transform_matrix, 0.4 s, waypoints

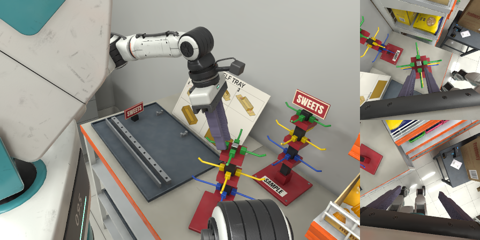R 334 -133 276, 0 0 -100, -17 -98 0, 128. L 459 255 314, 31 -20 -93, -54 -84 0, 30. Base. Camera 239 -263 763, 16 80 -58, 99 -17 4
right matrix: 0.985 -0.174 0.001 0.334 -0.174 -0.985 0.001 -0.133 0.001 -0.002 -1.000 0.276; gripper: 0.128
left matrix: 0.782 -0.544 0.305 0.459 -0.506 -0.839 -0.199 0.255 0.364 0.001 -0.931 0.314; gripper: 0.030
base: 0.000 0.000 0.000

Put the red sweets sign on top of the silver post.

left matrix: 0.839 -0.424 0.341 0.423 -0.392 -0.906 -0.160 0.320 0.377 0.000 -0.926 0.334; gripper: 0.024
